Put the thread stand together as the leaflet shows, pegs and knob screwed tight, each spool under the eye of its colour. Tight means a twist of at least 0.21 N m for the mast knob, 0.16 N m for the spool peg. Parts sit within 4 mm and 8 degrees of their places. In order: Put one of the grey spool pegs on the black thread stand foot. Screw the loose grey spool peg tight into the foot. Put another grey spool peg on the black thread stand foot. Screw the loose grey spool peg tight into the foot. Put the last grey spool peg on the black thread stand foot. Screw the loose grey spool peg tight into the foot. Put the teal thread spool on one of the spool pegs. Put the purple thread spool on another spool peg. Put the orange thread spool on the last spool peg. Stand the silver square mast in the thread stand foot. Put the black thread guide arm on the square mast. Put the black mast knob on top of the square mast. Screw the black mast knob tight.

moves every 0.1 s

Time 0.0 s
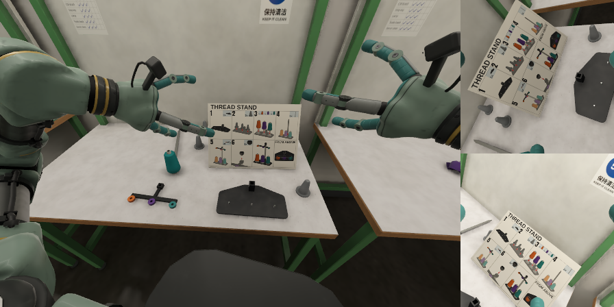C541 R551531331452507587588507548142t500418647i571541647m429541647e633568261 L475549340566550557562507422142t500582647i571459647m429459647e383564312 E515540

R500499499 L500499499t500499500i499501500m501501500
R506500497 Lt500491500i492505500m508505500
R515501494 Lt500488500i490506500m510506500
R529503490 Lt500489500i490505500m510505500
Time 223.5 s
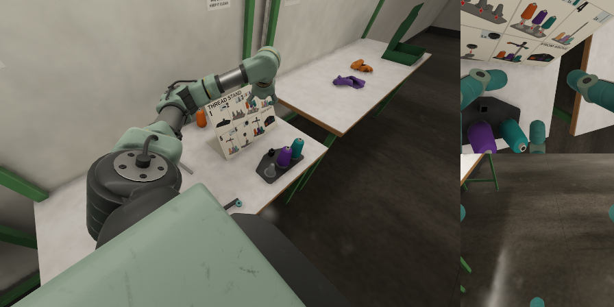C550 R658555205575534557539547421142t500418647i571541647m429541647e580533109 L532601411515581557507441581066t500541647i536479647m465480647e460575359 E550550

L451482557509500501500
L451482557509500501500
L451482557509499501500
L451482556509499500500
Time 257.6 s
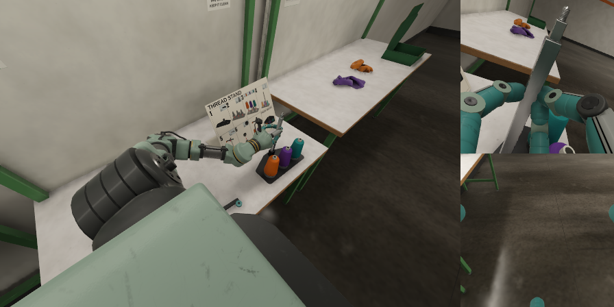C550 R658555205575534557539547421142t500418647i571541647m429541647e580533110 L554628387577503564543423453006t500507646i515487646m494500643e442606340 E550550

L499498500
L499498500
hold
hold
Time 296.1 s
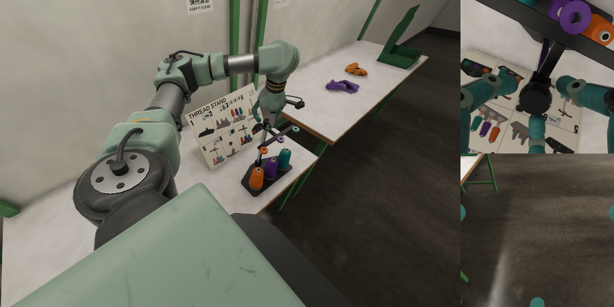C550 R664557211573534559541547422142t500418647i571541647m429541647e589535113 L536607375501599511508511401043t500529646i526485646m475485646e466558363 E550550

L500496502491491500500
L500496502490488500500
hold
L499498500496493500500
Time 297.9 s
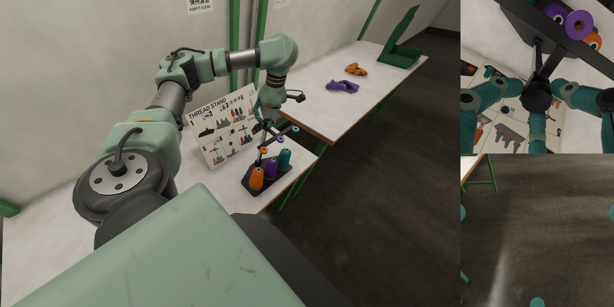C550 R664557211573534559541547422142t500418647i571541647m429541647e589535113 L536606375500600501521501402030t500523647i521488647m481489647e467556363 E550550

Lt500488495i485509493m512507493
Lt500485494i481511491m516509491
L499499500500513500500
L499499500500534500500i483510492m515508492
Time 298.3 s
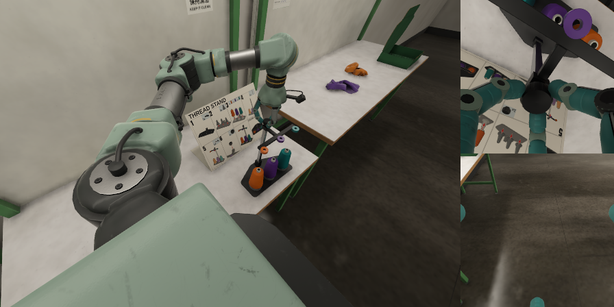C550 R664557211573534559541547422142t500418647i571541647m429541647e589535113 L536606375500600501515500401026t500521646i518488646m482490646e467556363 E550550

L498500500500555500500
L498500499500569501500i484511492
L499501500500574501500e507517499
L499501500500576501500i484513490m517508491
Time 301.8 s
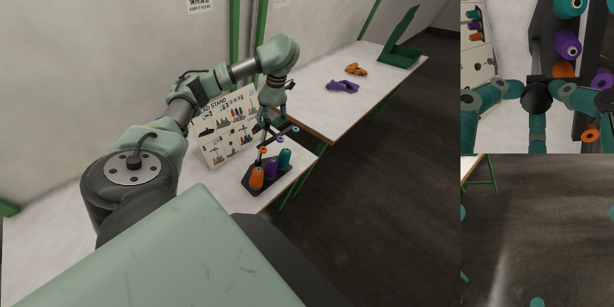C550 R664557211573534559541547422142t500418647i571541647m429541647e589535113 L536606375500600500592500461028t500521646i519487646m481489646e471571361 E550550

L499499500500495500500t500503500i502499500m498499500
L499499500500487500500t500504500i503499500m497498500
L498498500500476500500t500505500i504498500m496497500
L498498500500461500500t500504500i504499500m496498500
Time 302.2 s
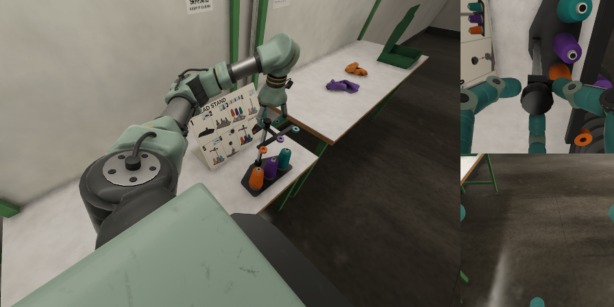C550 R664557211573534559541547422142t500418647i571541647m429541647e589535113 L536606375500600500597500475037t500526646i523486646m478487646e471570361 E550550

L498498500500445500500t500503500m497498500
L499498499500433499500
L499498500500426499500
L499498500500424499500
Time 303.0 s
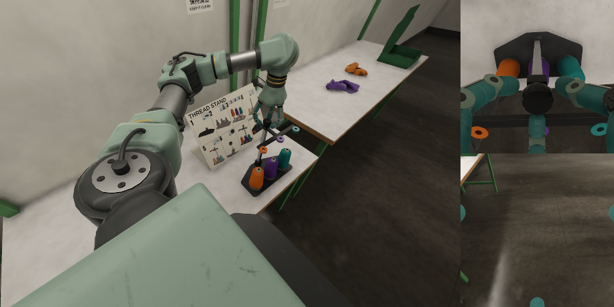C550 R664557211573534559541547422142t500418647i571541647m429541647e589535113 L536606375500600500531500595041t500528646i524486646m475486646e468559363 E550550

L499499499500422499500
L499499500500423499500
L498499500500423499500
L498498500500422500500
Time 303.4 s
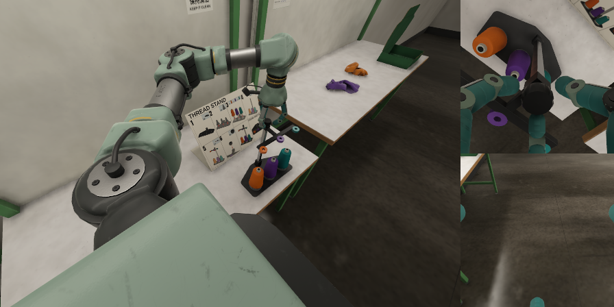C550 R664557211573534559541547422142t500418647i571541647m429541647e589535113 L536606375500600500451500587041t500528646i524486646m475486646e467554363 E550550

L499498500500422500500
L499498499500422500500
L499499499500422500500
L499499499500422500500
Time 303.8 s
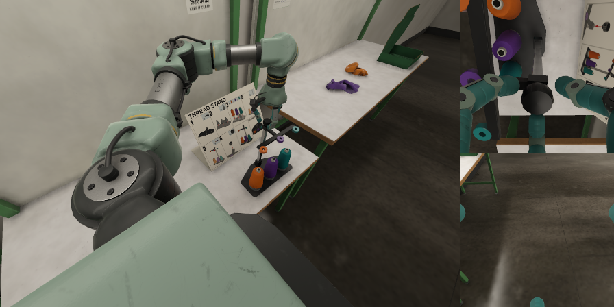C550 R664557211573534559541547422142t500418647i571541647m429541647e589535113 L536606375500600500403500523041t500528646i525486646m475486646e467549363 E550550

L499499500500422499500
L499499500500422499500
L499499500500423499500
L499499499500423500500
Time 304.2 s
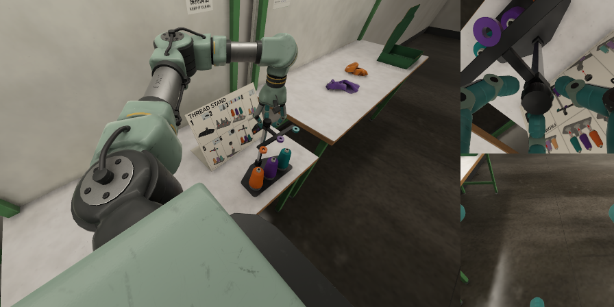C550 R664557211573534559541547422142t500418647i571541647m429541647e589535113 L536606375500600500417500444041t500528646i525486646m475486646e467545362 E550550

L499498499500423500500
L499498499500422500500
L499498500500422499500
L498499500500434499500
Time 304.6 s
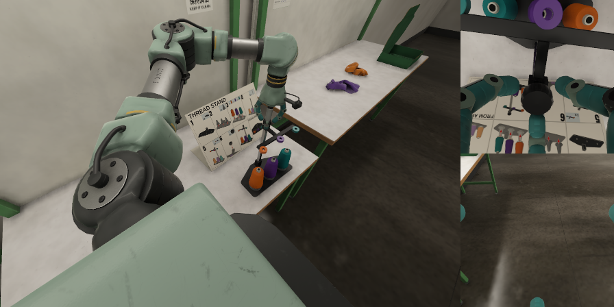C550 R664557211573534559541547422142t500418647i571541647m429541647e589535113 L536606375500600500485500401041t500528646i524486646m475486646e467540362 E550550

L498499500500456500500
L498499499500478500500
hold
hold
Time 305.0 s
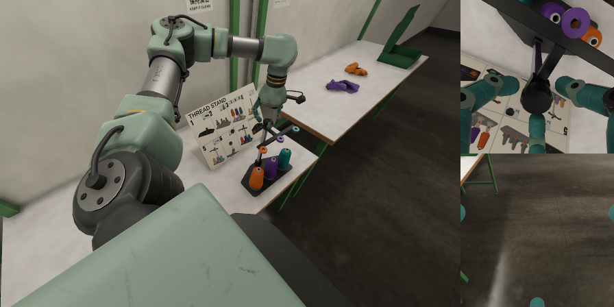C550 R664557211573534559541547422142t500418647i571541647m429541647e589535113 L536606375500600500513500401041t500528646i524486646m475486646e467538361 E550550

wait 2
Lt500496500i496502500m503502500
hold
Lt500496500i496502500m503502500
Lt500496500i496502500m503502500
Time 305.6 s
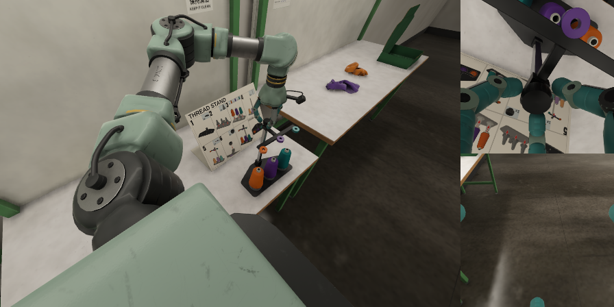C550 R664557211573534559541547422142t500418647i571541647m429541647e589535113 L536606375500600500513500401034t500525646i521487646m478487646e467538361 E550550

Lt500496500i496502500m503502500
Lt500496500i496503500m503502500
Lt500501500i500501500m500501500
Lt500493497i491506495m509505496
Lt500486494i482511490m518510491
Lt500481491i477513486m523513487
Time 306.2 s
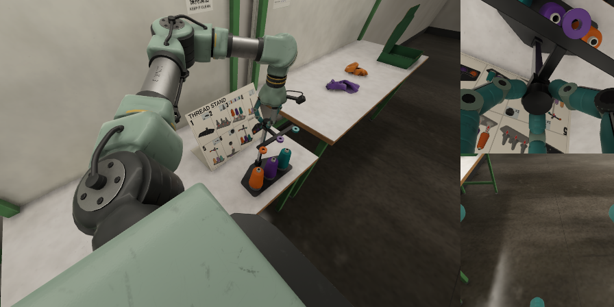C550 R664557211573534559541547422142t500418647i571541647m429541647e589535113 L536606375500600500513500401026t500521646i518490646m481489646e467538361 E550550

L499499500500512500500
L499499500500534500500
L499500500500556500500
L499500500500570500500
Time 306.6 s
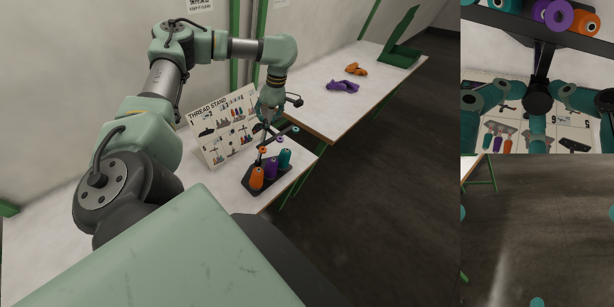C550 R664557211573534559541547422142t500418647i571541647m429541647e589535113 L536606375500600500478500403025t500521646i517489646m481489646e467540362 E550550

L499501500500576500500
L499501499500578500500
L499501499500579500500
L499501499500579500500
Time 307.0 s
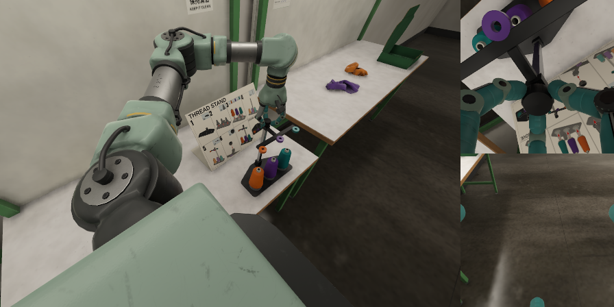C550 R664557211573534559541547422142t500418647i571541647m429541647e589535113 L536606375500600500413500450025t500521646i517489646m481489646e467544362 E550550

L499501500500579500500
L499501500500579500500
L499501500500579500500
L499501499500579500500
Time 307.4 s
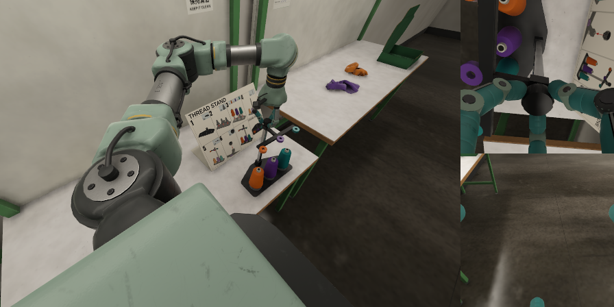C550 R664557211573534559541547422142t500418647i571541647m429541647e589535113 L536606375500600500405500531025t500521646i517489645m481489646e467549363 E550550

L498501499500579500500
L498501499500578500500i480514488m522512487
L498501499500578500500
L499501499500579500500
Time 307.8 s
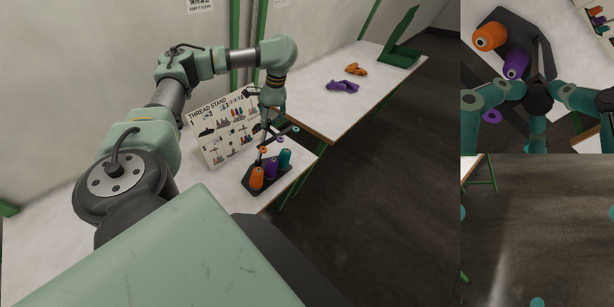C550 R664557211573534559541547422142t500418647i571541647m429541647e589535113 L536606375500600500458500591025t500521646i517490646m481489646e467554363 E550550

L499501499500579500500
L499501499500579500500
L499501499500579500500
L499501499500579500500
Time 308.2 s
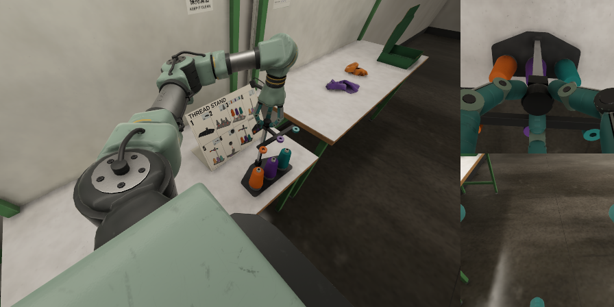C550 R664557211573534559541547422142t500418647i571541647m429541647e589535113 L536606375500600500540500592025t500521646i517490646m481489646e467558363 E550550

L499501499500579500500
L499501499500579500500
L499501499500579500500e507523497
L499501499500579500500
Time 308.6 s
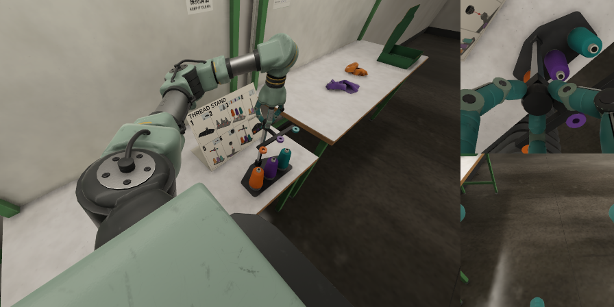C550 R664557211573534559541547422142t500418647i571541647m429541647e589535113 L536606375500600500595500532025t500521646i517490646m481489646e469564362 E550550

L499501499500566500500
L499501499500544500500
hold
hold
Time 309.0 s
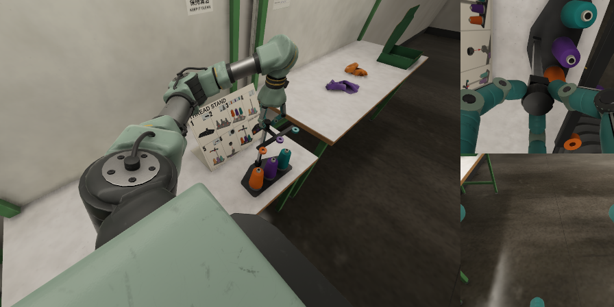C550 R664558211573534559541547422142t500418647i571541647m429541647e589535113 L536607375500600500599500485025t500521646i517490646m481489646e470569362 E550550

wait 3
Lt500491496i489507495m511507495
L499500499500499500500t500501500i499500500m501500500
L499499499500497500500t500501500i501499500m499499500
L499498499500493500500t500502500i502499500m498499500
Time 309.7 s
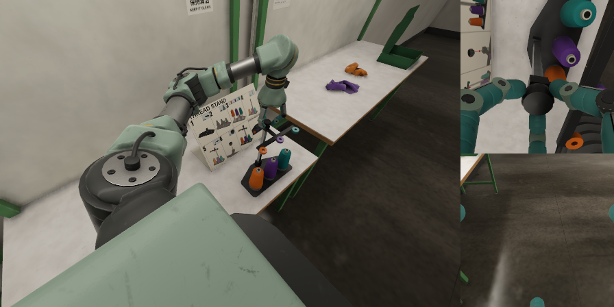C550 R664558211573534559541547422142t500418647i571541647m429541647e589535113 L536607375500600500599500484029t500523646i518489646m480489646e470569362 E550550

L499498500500482500500t500503500i503499500m497498500
L499498500500470500500t500505500i505497500m496498500
L499498500500454500500i505497500
L499499499500441500500t500503500
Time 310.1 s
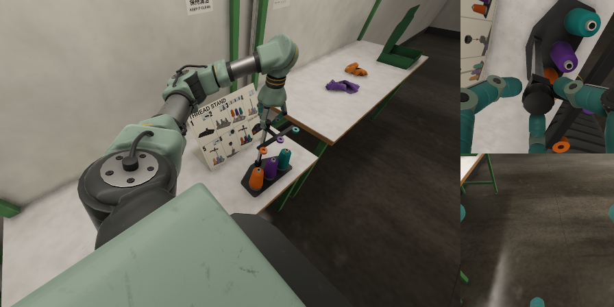C550 R664558211573534559541547422142t500418647i571541647m429541647e589535113 L536607375500600500600500509038t500527646i523487646m476486646e469567362 E550550

L499499499500433500500
L499499499500429500500
L499499500500428500500i501500501
L499499500500427500500m499499501
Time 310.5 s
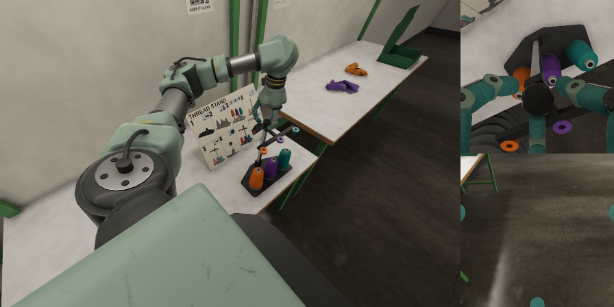C550 R664558211573534559541547422142t500418647i571541647m429541647e589535113 L536607375500600500568500573041t500528646i525486646m475486646e468561362 E550550

L499499500500427500500
L499498499500427500500
L499498499500427500500
L499498499500427500500
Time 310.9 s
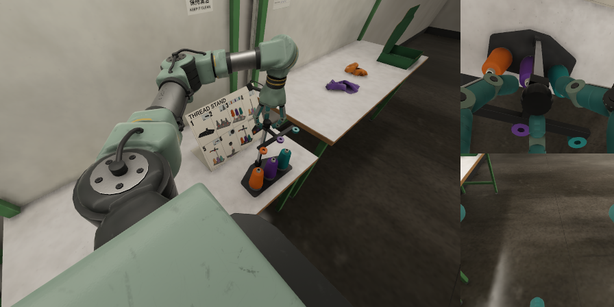C550 R664558211573534559541547422142t500418647i571541647m429541647e589535113 L536607375500600500497500600042t500528646i525486647m474485647e467556363 E550550

L499499500500427499500
L499499500500427499500
L499499500500427500500
L498499500500427500500
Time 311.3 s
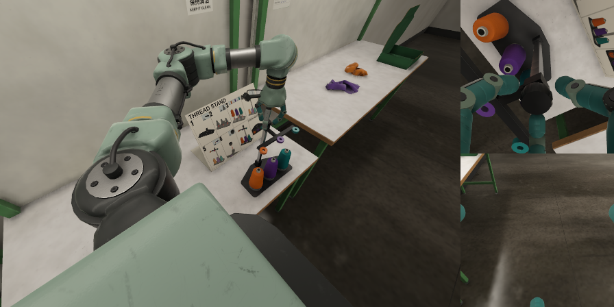C550 R664558211573534559541547422142t500418647i571541647m429541647e589535113 L536607375500600500428500569042t500528646i525486647m474485647e467552363 E550550

L498499500500427500500
L499499499500427500500
L499498499500427500500
L499498499500427500500
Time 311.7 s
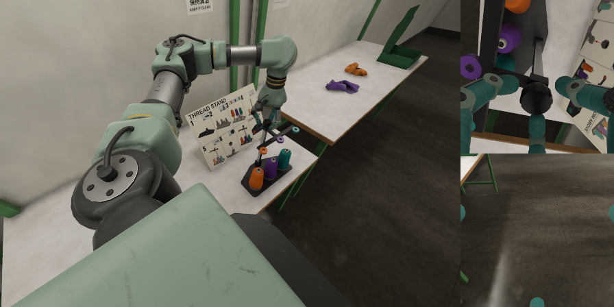C550 R664558211573534559541547422142t500418647i571541647m429541647e589535113 L536607375500600500400500499042t500528646i525486647m474485647e467548362 E550550

L499498500500427500500
L499499500500430500500
L499499500500448500500
hold
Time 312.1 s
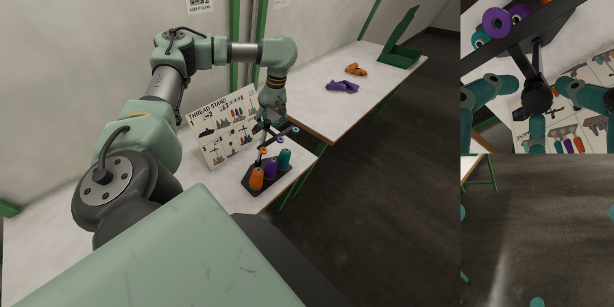C550 R664558211573534559541547422142t500418647i571541647m429541647e589535113 L536607375500600500426500432042t500528646i525486647m474485647e467544362 E550550

hold
hold
hold
hold
Lt500497501i495502500m504503500
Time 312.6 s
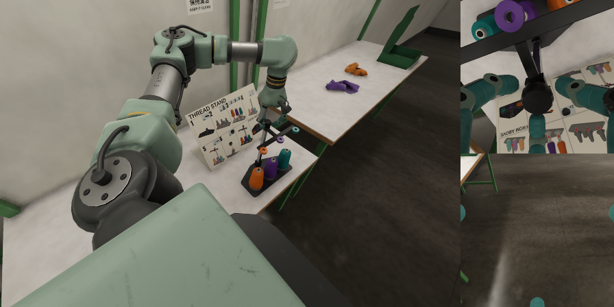C550 R664558211573534559541547422142t500418647i571541647m429541647e589535113 L536607375500600500434500425042t500528646i525486647m474485647e467543362 E550550

Lt500496501i495503500m505503500
Lt500496500i495503499m505503499
Lt500494500i495503500m505503500
Lt500494500i495503500m505503500
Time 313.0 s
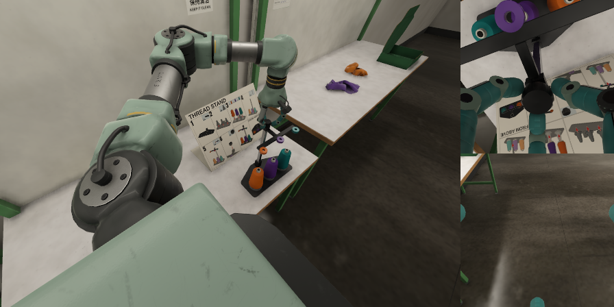C550 R664558211573534559541547422142t500418647i571541647m429541647e589535113 L536607375500600500434500425031t500524647i520488647m480488647e467543362 E550550

Lt500497500i499500500m504502500
Lt500496498i494504497m505503497
Lt500488494i485509492m514508492
Lt500482491i477514486m522513487
